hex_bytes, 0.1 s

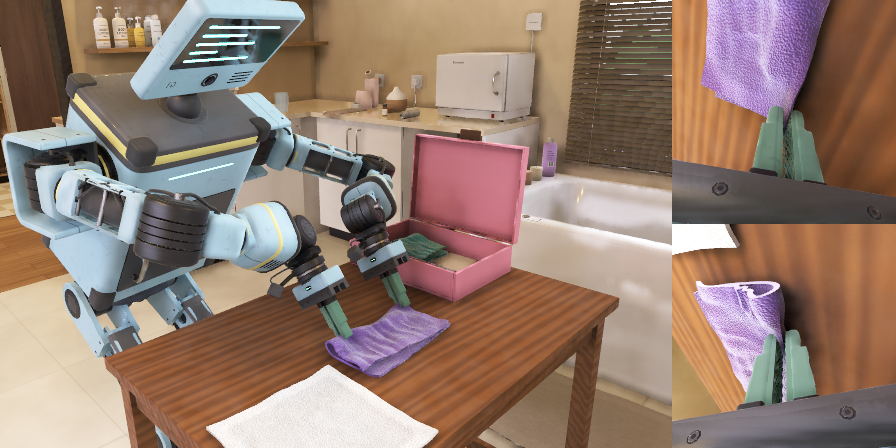R 0 539 971, 45 82 -35, -57 56 60, 5. L 127 540 1099, 39 83 -40, -57 56 60, 4. Base. Camera 1287, -1 31 95, 100 3 0

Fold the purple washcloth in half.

80181B7FC800800800F0680481E7FD800800800FFF800800800
